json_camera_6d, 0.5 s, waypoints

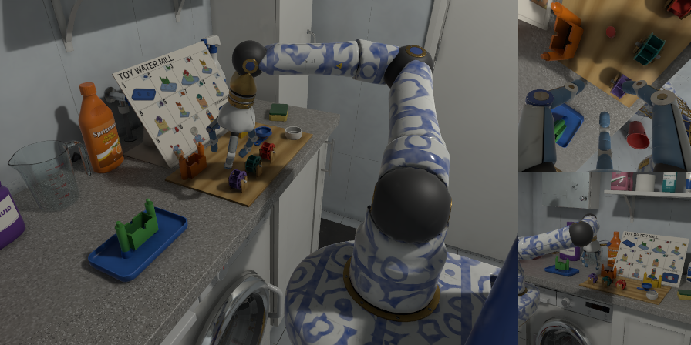R -75 -45 908, -22 76 62, 85 46 -25, 62, tips 0 -42 147, 33 19 147, -32 19 147. Base. Camera 559, -2 -84 -54
{"arm": {"position": [-0.075, -0.045, 0.908], "rotation": [0.473, -0.468, 0.747, 0.852, 0.458, -0.254], "gripper": 0.062, "thumb": [0.000, -0.042, 0.147], "index": [0.033, 0.019, 0.147], "middle": [-0.032, 0.019, 0.147]}, "base": [0.000, 0.000, 0.000]}

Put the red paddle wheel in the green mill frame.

{"arm": {"position": [0.027, -0.132, 1.027], "rotation": [0.472, -0.481, 0.739, 0.881, 0.233, -0.411], "gripper": 0.056, "thumb": [0.000, -0.036, 0.147], "index": [0.031, 0.018, 0.147], "middle": [-0.031, 0.018, 0.147]}, "base": [0.000, 0.000, 0.000]}
